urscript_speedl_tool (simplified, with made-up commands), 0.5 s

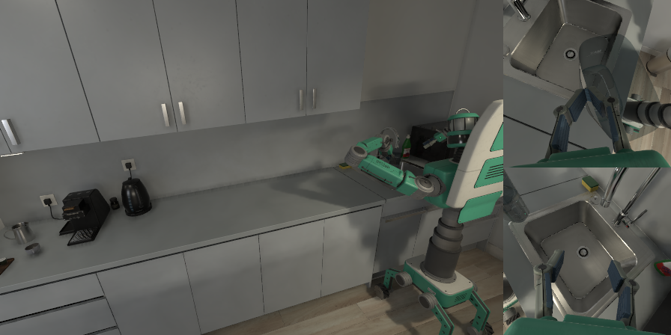R 1280 625 1772, -61 70 37, 51 -1 86, 69. L 947 662 1632, 53 79 32, 71 -21 -67, 4. Base. Camera 876, -3 37 93, 100 7 0

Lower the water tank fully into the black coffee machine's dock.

right: speedl(in_tool([-0.011, -0.018, -0.018, 0.02, 0.00, 0.00]), a=5)
right: rq_move(103)
left: speedl(in_tool([-0.039, 0.010, -0.034, -0.06, -0.01, 0.07]), a=5)
left: rq_move(255)
set_base([0.000, 0.000, 0.000])
